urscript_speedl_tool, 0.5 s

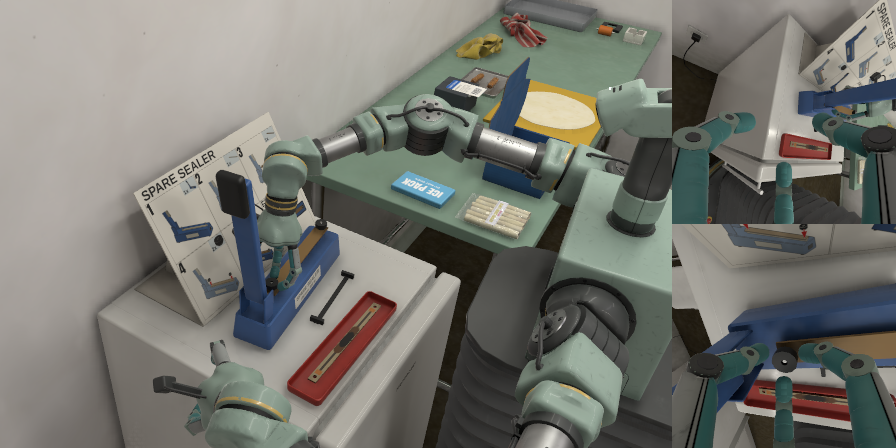R -74 859 971, -9 98 -20, 91 16 39, 34, tips 0 -25 147, 21 13 147, -22 12 146. L -114 746 607, -24 65 72, -26 -76 59, 63, tips 0 40 146, 34 -20 147, -34 -20 147. Base. Camera 968, 4 59 80, 100 -6 0

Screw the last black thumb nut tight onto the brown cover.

speedl(in_tool([0.002, 0.001, 0.007, -0.14, 0.02, -1.53]), a=5) # right
rq_move(194) # right
set_thumb([0.000, 0.000, 0.000]) # right
set_index([0.000, 0.000, 0.000]) # right
set_middle([0.000, 0.000, 0.000]) # right
speedl(in_tool([0.000, 0.000, 0.000, 0.00, 0.00, 0.00]), a=5) # left
rq_move(141) # left
set_thumb([0.000, 0.000, 0.000]) # left
set_index([0.000, 0.000, 0.000]) # left
set_middle([0.000, 0.000, 0.000]) # left
set_base([0.000, 0.000, 0.000])
